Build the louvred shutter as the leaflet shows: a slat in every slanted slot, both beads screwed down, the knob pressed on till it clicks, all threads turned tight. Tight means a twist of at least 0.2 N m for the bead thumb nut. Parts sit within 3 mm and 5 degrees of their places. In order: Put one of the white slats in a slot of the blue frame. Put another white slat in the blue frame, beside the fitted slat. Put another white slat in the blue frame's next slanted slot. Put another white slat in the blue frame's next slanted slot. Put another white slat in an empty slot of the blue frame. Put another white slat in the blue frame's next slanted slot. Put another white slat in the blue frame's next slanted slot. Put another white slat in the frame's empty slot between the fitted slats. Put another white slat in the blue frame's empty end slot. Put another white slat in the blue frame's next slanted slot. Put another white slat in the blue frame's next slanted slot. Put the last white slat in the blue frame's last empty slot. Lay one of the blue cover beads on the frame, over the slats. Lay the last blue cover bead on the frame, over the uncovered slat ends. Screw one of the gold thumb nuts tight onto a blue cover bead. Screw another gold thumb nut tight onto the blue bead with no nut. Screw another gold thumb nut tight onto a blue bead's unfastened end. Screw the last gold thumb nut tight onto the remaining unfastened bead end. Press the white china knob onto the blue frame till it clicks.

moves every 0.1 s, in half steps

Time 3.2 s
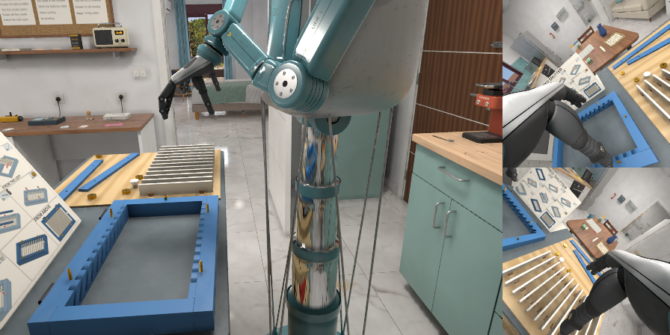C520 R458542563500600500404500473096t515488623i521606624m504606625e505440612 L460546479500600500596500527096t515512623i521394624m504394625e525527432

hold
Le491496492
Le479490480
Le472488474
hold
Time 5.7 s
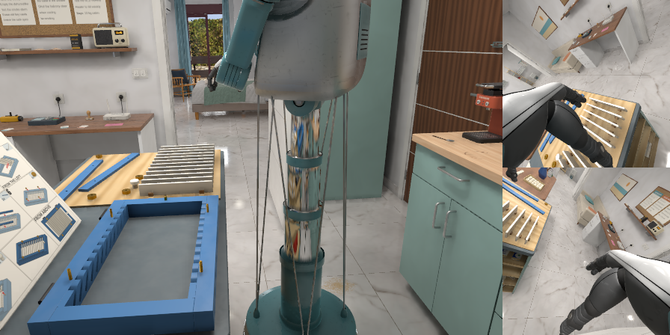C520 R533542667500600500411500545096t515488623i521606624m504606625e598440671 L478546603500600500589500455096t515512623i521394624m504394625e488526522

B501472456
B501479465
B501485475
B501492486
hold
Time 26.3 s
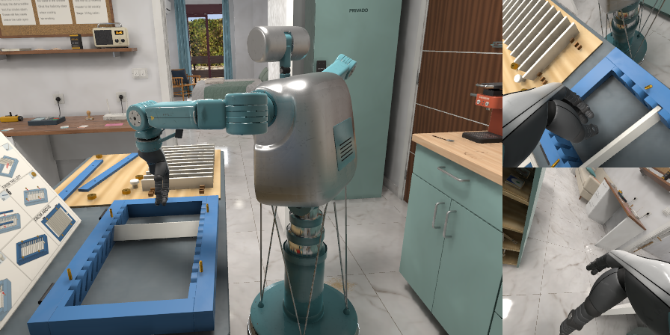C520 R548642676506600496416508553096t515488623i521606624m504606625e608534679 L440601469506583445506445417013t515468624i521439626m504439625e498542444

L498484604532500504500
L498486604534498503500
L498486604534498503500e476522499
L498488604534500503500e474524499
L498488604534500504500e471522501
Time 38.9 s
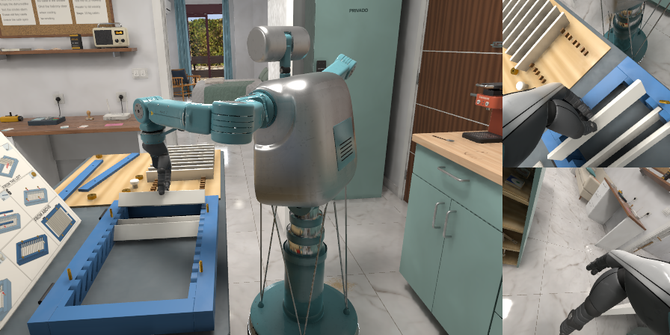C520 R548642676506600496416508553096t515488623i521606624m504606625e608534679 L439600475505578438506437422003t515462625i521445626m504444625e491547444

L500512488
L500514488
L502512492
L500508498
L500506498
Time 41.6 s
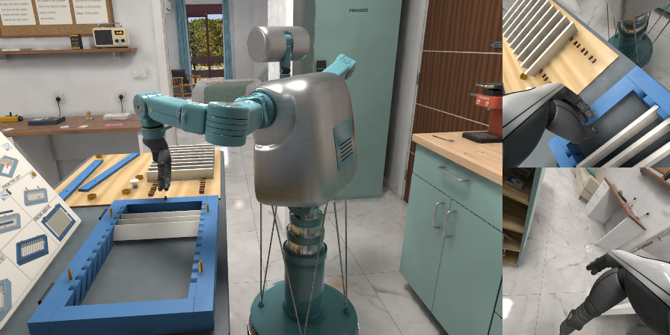C520 R548642676506600496416508553096t515488623i521606624m504606625e608534679 L438597484505582443507443418013t515467624i521439625m505439625e486548445

L487490601530500502500
L488496604532500502500
L488496604532500502500
L488496604532500502500
L486496603534500504500
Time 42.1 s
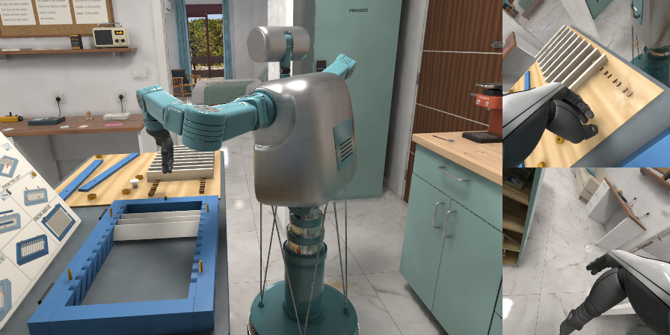C520 R548642676507600496416508553096t515488623i521606624m504606625e608534679 L434595513503595468508468406013t515467624i521440625m505439625e473550448

L488498604534500504500
L489500602532500504500
L488508595532500502500
L488518583528500501500
L491536557520500502500
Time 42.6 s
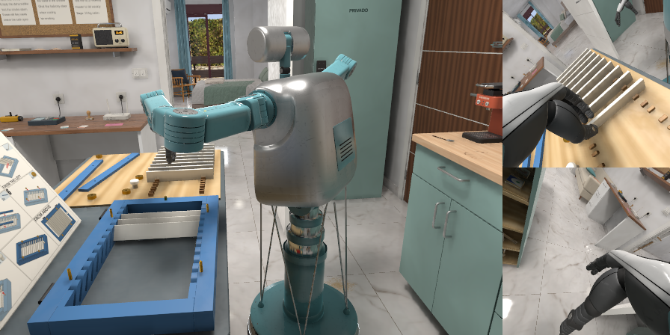C520 R548642676507600496416508553096t515488623i521606624m504606625e608534679 L431597539501600495508495400013t515467624i521440625m505439625e461553454

L496542534512500502500
L498528512
L500510502
hold
hold
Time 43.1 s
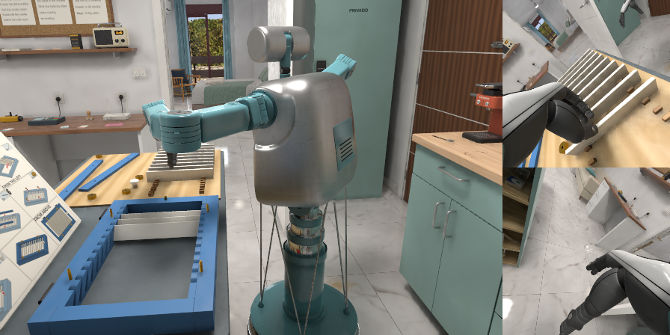C520 R548642676506600496416508553096t515488623i521606624m504606625e608534678 L431603544500600500508500400013t515467624i521440625m505439625e459553455

L498514500
L498526500t500498500i500502500m500502500
L500530500t500496500i500505500m500504500
L500524500m500504500
L500514500t500496500i500505500m500505500
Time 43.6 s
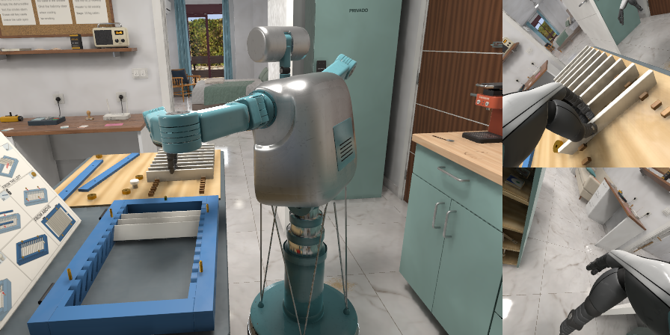C520 R548642676506600496416508553096t515488623i521606624m504606625e608534678 L430608544500600500508500400007t515464624i521443626m505442625e459554455

L500504500t500501500i500501500m500505500
hold
Lt501495499i500503499m500500499
Lt501488497i499507498m500500499
L500496500t502482494i499510496m500502498
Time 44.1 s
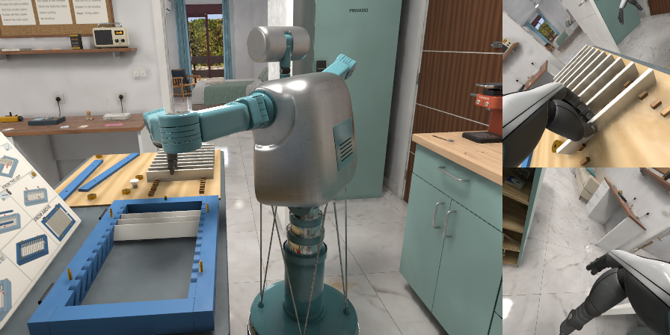C520 R548642676506600496416508553096t515488623i521606624m504606625e608534678 L430608544500600500508500400004t515464624i521445626m505444625e459554455

L500474500i499511496m500504498
L499448496m500506498
L500424480492500500500i499512496
L502416460484500499500i499512495
L500436435474500497500
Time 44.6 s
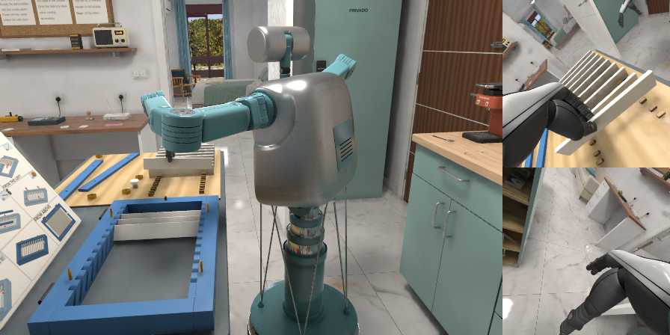C520 R548642676506600496416508553096t515488623i521606624m504606625e608534678 L431594539500600495508495400003t515463624i520445626m504445625e461552454

L501466413466500496500e512500492
L501488402462500497500e516504491
L501498398460500496500
L501502398458500496500
L501504398458500496500
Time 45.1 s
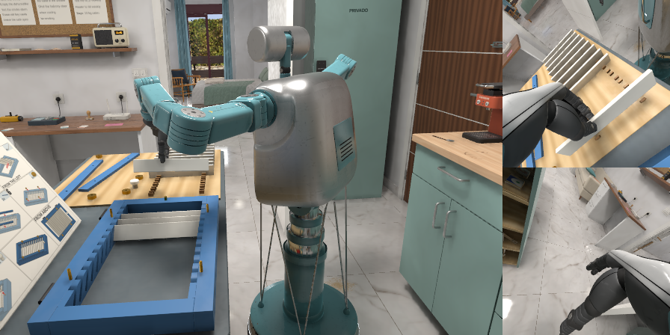C520 R548642676506600496416508553096t515488623i521606624m504606625e608534679 L431590513503593463508463408003t515463624i520445625m504445625e466552451

L501508400460502496500
L503514401464502497500
L503528411472500497500
L503540423482500499500
L503542443490500498500
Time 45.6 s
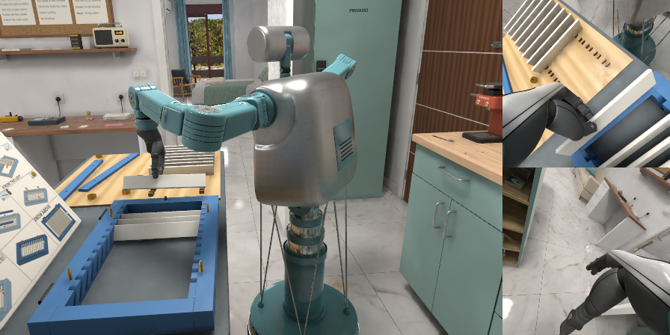C520 R548642676506600496416508553096t515488623i521606624m504606625e608534679 L432595488505579439506439421003t515463624i520445625m504445625e475550447

L503536462e526500493
L501522482e515504495
Le507502497
hold
hold
hold
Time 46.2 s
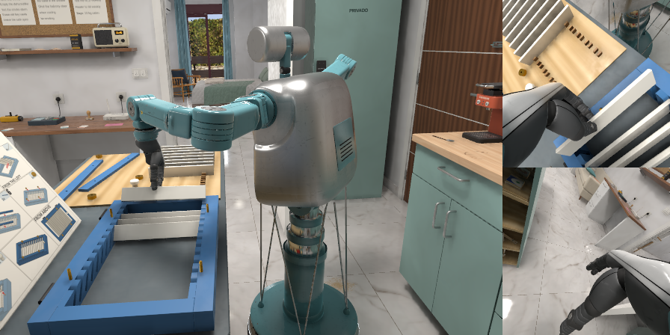C520 R548642676506600496416508553096t515488623i521606624m504606625e608534679 L432600483505578438506438422003t515463624i520445625m504445625e479550446

L501504496502502498500t501485495i500511496
L502508492503502496500
L500512488503500496500
L500512488
L500510492
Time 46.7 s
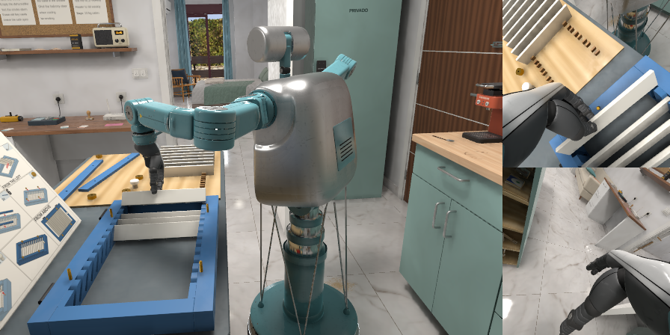C520 R548642676506600496416508553096t515488623i521606624m504606625e608534679 L432602481506579440504439421003t515463624i521445626m504445625e481550446

L500508498
L500508498
L501508496
L502508492
L502508490
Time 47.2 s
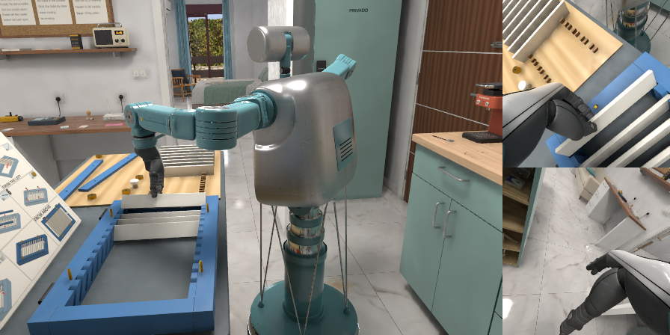C520 R548642676506600496416508553096t515488623i521606624m504606625e608534679 L432604480506579439504439421003t515463624i521445626m504445625e482550445

hold
L498502498
hold
L500500500
hold
Lt500492498i499506498m500502499
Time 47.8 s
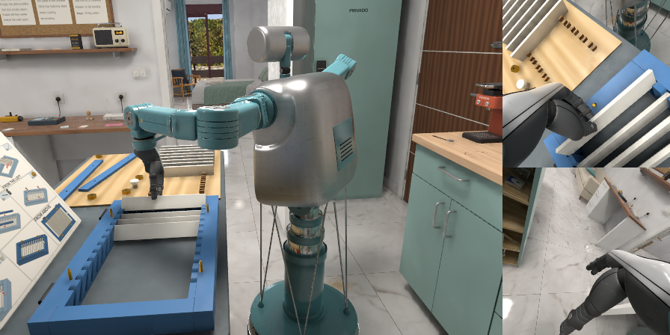C520 R548642676506600496416508553096t515488623i521606624m504606625e608534679 L432605479506579439504439421003t515463624i521445626m504445625e482549445

Lt501500500i500501500m500501500
Lt500501500i500499500m500499500
Lt500501500i500498500m500498500
Lt500501500i500498500m500497500
Lt500502500i500497500m500497500
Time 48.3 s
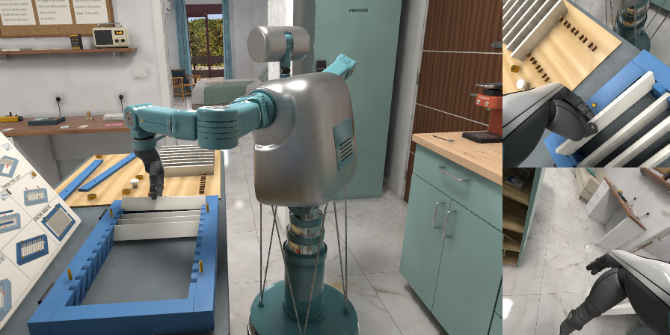C520 R548642676506600496416508553096t515488623i521606624m504606625e608534679 L432605479506579439504439421008t515465625i521443626m504442626e482549445

Lt500503500i500497500m500497500
Lt500501500m500497500
hold
Lm500497500
hold
L500498502m500497501
L499498504m500496501
hold
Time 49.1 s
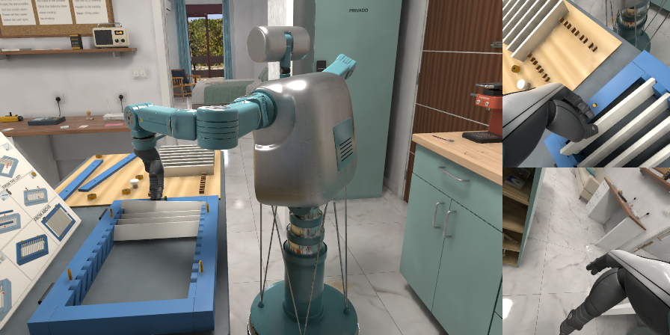C520 R548642676506600496416508553096t515488623i521606624m504606625e608534679 L432604479506579439504439421012t515467625i521440626m504439625e482549445

hold
Lm500498501
hold
L500498502
L496482509504500501500m500499501
L489468512510500502500
L480474496518500503500i500499500m500502500
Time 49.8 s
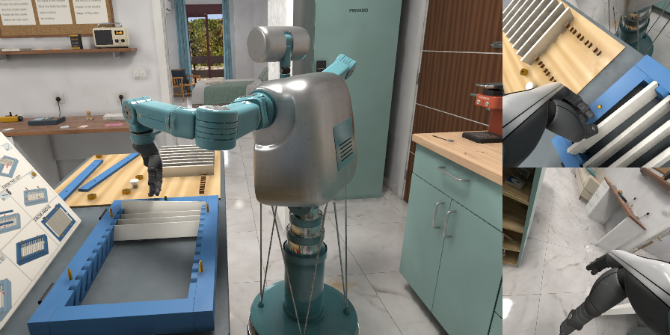C520 R548642676506600496416508553096t515488623i521606624m504606625e608534679 L431600481505582443504443418013t515467625i521440626m504437626e481550445

L474492477526500505500m500502499e522512494
L482510468519500506500i500499499
L494522470509500504500
L500524478
L501518484
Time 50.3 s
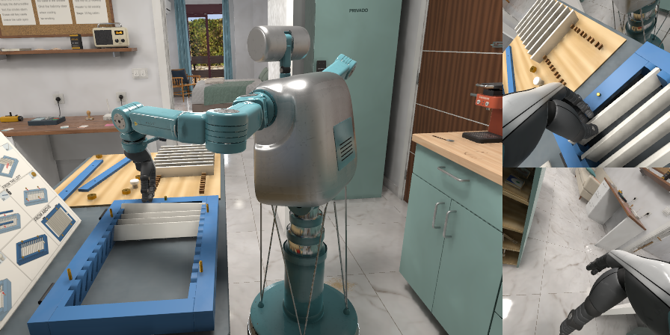C520 R548642676506600496416508553096t515488623i521606624m504606625e608534679 L428604475503588453506453412013t515467625i521439625m504439625e487551444

L500510490
hold
hold
hold
L500480512
L501462529
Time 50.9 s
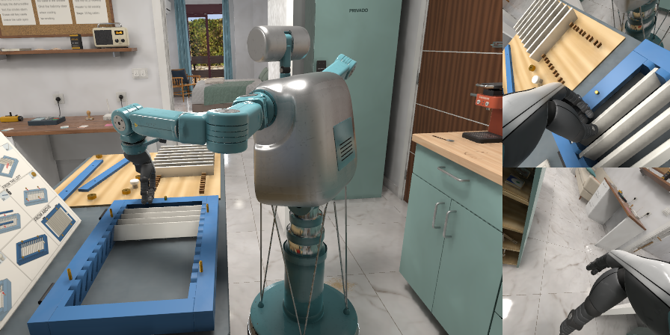C520 R548642676506600496416508553096t515488623i521606624m504606625e608534679 L428603475503588453506453412013t515467625i521439625m504439625e487551444

L504460556506500499500
L507470579512500500500
L508482593516500501500
L511490600518500501500e468510508
L511496602520498502500e466512510
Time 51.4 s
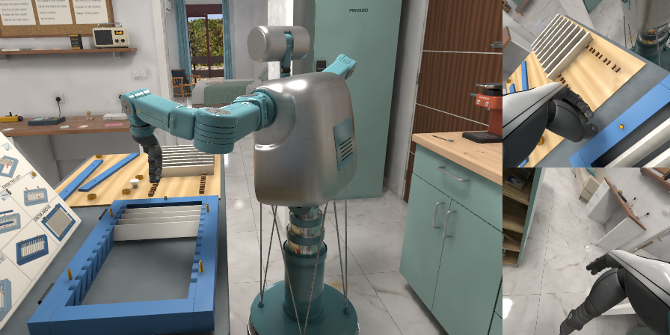C520 R548642676507600496416508553096t515488623i521606624m504606625e608534679 L429596496502593463506462408013t515467625i521439625m504439625e480552446

L511498602520498500500
L511496602520500500500
L513496602522500502500
L513498600522500502500
L513498600520500502500
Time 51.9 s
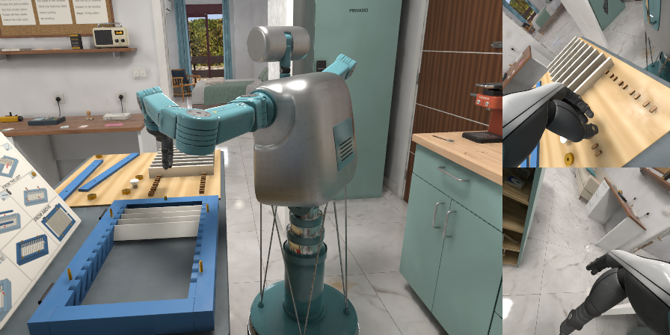C520 R548642676506600496416508553096t515488623i521606624m504606625e608534679 L433596523501598480507480402013t515467625i521439625m504439625e468553450

L511498602520500502500
L511498600520498502500
L512506594520498500500
L510518585518500501500
L507534560514500501500
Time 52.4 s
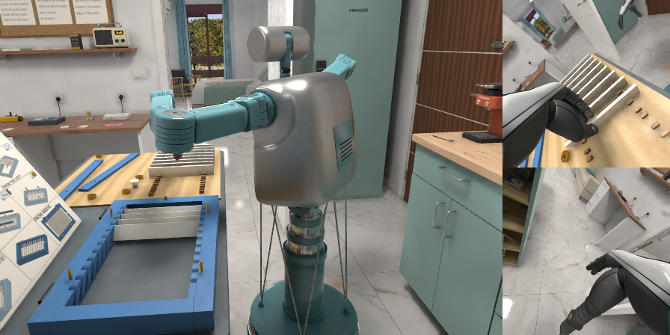C520 R548642676507600496416508553096t515488623i521606624m504606625e608534679 L436597550500600496508496400013t515467625i521439625m504439625e454554458

L504542533508500502500
L502530513504500501500
hold
hold
hold
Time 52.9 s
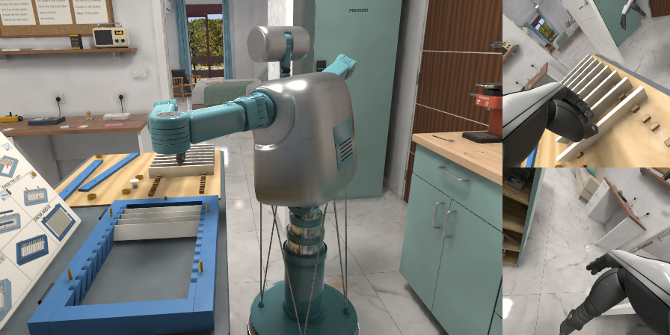C520 R548642676506600496416508553096t515488623i521606624m504606625e608534679 L436603554500600500508500400013t515467625i521439625m504439625e452555460

hold
L498514500
L498528500t500496500i500502500m500503500
L500530500t500494500i500504500m500505500
L500524500
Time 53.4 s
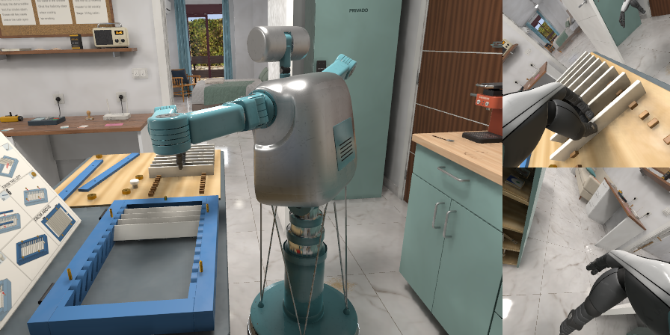C520 R548642676506600496416508553096t515488623i521606624m504606625e608534679 L436608554500600500508500400007t515463625i521441625m504442625e452556460

L500514500t500494500i500504500m500505500
Lt500500499i500504500m500500499
Lt500496499i499500500m500501499
Lt501490497i500503499m500503499
Lt502484495i499506497m500505498
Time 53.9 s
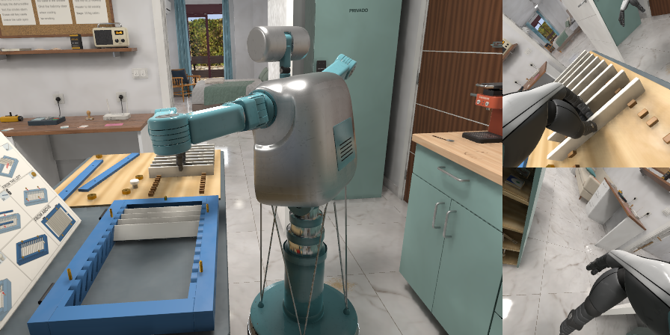C520 R548642676506600496416508553096t515488623i521606624m504606625e608534679 L436609554500600500508500400004t515462625i521442625m504443626e452556460

L500496500t502481493i500510496m500507497
L500474500t502483494
L498446498
L499422482496500501500
L502412460492500500500
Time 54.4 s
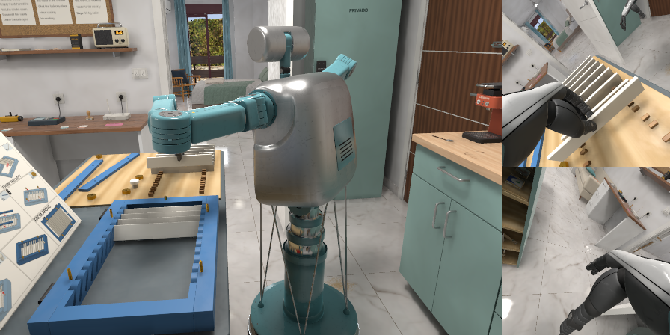C520 R548642676506600496416508553096t515488623i521606624m504606625e608534679 L436597551500600498508498400003t515461625i522443625m504443625e453555459

L504434427488500498500
L504466403484500497500e559496456
L505488391482500499500
L506496387480500498500
L506500387478500498500
